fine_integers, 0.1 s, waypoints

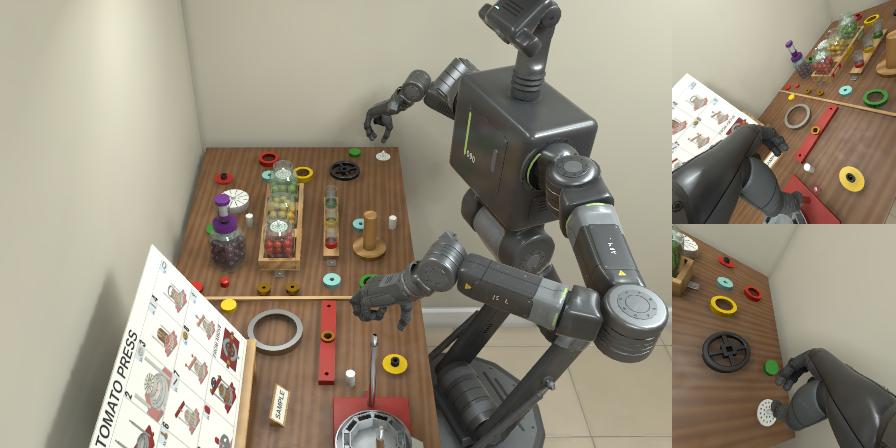R 56 -563 82, 0 0 -100, 60 -80 0, 20, tips 15 29 124, 24 64 125, 7 65 125, -10 41 66, -21 39 59. L 396 230 207, 0 -1 -100, -70 72 -1, 60, tips 15 -9 124, 24 -85 125, 6 -85 125, -10 -40 66, -21 -39 59. Base. Camera 811 1061 1191, -28 -73 -63, -94 35 0
5557,-56260,8164,-29784,-9941,-31,1986,1534,2936,12414,2371,6380,12493,665,6464,12493,-959,4054,6632,-2107,3915,5918,39581,23016,20711,-11819,29104,-106,6036,1497,-935,12436,2394,-8492,12494,627,-8451,12521,-999,-4035,6569,-2108,-3913,5930,0,0,0

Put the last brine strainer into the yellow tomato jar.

3099,-56946,5256,-30619,-7077,-56,1999,1544,2912,12418,2370,6386,12492,663,6470,12490,-962,4063,6540,-2084,3907,5917,39614,22978,20708,-11954,29057,47,6024,1501,-930,12434,2396,-8549,12518,630,-8433,12518,-1013,-4007,6547,-2051,-3865,5895,4,60,2
